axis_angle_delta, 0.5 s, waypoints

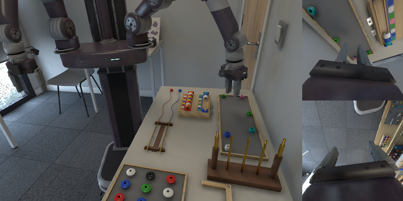R 317 -266 204, 0 0 -100, 0 100 0, 94. L 277 593 113, -8 11 -99, -83 -56 0, 30. Base. Camera 1039 289 519, -87 -6 -49, -3 100 -8

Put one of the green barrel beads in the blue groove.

right position: 0.0 0.0 0.0; rotation: 0.93 -0.38 -0.05 0.1
left position: 4.1 5.2 -3.8; rotation: 0.72 0.34 -0.61 29.0
base: 0.0 0.0 0.0
